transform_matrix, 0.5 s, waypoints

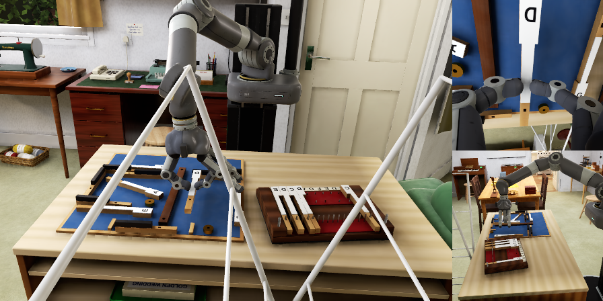R 713 -173 70, 0 11 -99, 0 99 11, 8, tips 0 -18 158, 30 119 161, 0 13 161, -30 123 158. Base. Camera 1553 -66 570, -91 -3 -42, -4 100 3
matrix: -1.000 0.004 -0.002 0.713 0.004 0.994 0.109 -0.173 0.003 0.109 -0.994 0.070; gripper: 0.008; thumb: 0.000 -0.018 0.158; index: 0.030 0.119 0.161; middle: 0.000 0.013 0.161; ring: -0.030 0.123 0.158
base: 0.000 0.000 0.000

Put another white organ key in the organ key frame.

matrix: -1.000 -0.023 -0.005 0.713 -0.024 0.995 0.094 -0.089 0.003 0.094 -0.996 0.098; gripper: 0.000; thumb: 0.000 -0.013 0.155; index: 0.030 0.125 0.156; middle: 0.000 0.003 0.156; ring: -0.030 0.127 0.155
